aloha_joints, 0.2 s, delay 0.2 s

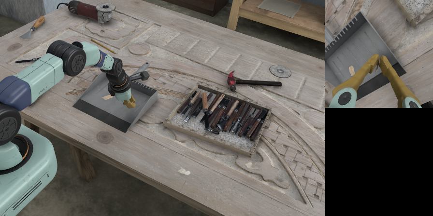R joints 0 75 59 -8 24 60, 529 -16 712, 38 -6 -93, -76 -60 -27, 2. Torso joints 649. Camera -173 -496 1488, 65 33 -68, 50 -86 7
[0.007, 1.310, 1.025, -0.134, 0.424, 1.046, 0.02, 0.649]

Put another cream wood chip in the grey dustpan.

[-0.111, 1.469, 0.841, -0.044, 0.345, 1.269, 0.00, 0.649]
